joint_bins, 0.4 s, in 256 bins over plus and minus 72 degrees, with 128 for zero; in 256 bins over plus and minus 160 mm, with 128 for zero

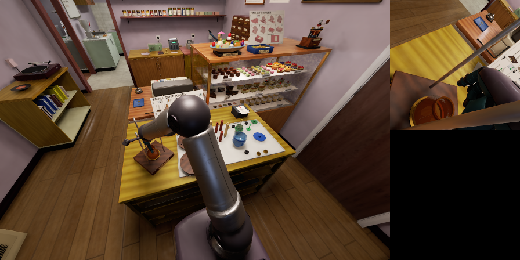R joints -19 36 10 95 -51 19 56, 592 243 149, 2 -3 -100, 98 22 1, 69, tips 15 -11 123, 15 103 125, 6 44 75, -10 40 66, -22 39 60. Torso joints 704. Base. Camera 21 130 773, 68 -22 -70, -30 -95 0

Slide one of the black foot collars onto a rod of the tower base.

112 115 115 142 124 137 152 109 128 142 128 128 117 128 128 128 128 128 128 128 128 128 128 128 128 128 128
